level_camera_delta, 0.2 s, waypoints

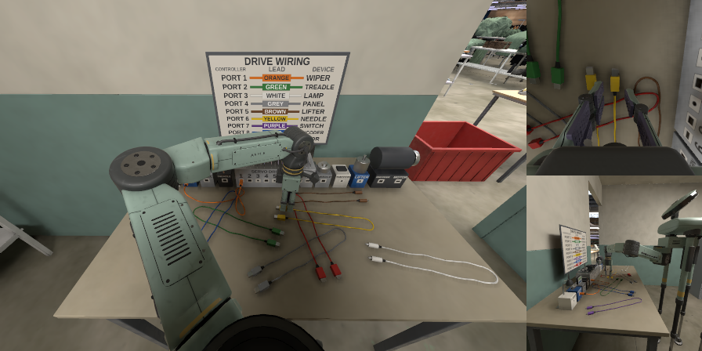R 86 501 448, -3 100 -1, 16 1 99, 34. Base. Head 0 40. Camera 544, 0 64 77, 100 0 0

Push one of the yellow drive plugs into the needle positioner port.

R500515500500501500492 B500500500
